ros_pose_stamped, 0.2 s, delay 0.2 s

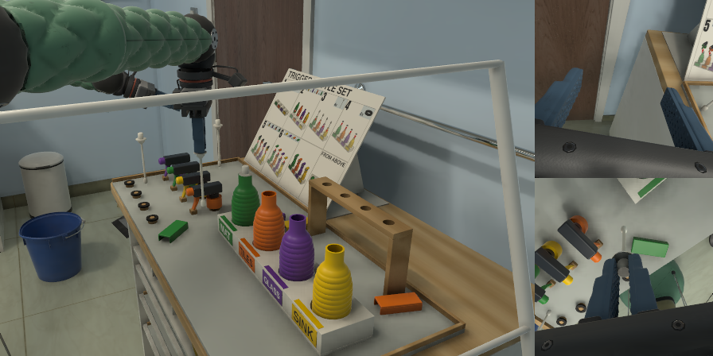R 728 -34 191, 0 0 -100, -11 -99 0, 11. L 650 503 151, 91 11 -41, 12 -99 0, 78. Base. Camera 751 -969 498, 11 92 -38, 99 -12 0
right_pose: {position: {x: 0.7284, y: -0.0335, z: 0.1913}, orientation: {x: 0.998, y: -0.056, z: 0.001, w: 0.001}}
right_gripper: {position: 0.0112}
left_pose: {position: {x: 0.6496, y: 0.5031, z: 0.1514}, orientation: {x: -0.837, y: -0.050, z: -0.544, w: 0.032}}
left_gripper: {position: 0.0780}
base: {forward: 0.0000, left: 0.0000, turn_left: 0.000}

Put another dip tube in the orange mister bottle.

right_pose: {position: {x: 0.7590, y: -0.0744, z: 0.2711}, orientation: {x: 0.998, y: -0.056, z: 0.001, w: 0.000}}
right_gripper: {position: 0.0003}
left_pose: {position: {x: 0.6495, y: 0.5029, z: 0.1515}, orientation: {x: -0.837, y: -0.051, z: -0.543, w: 0.032}}
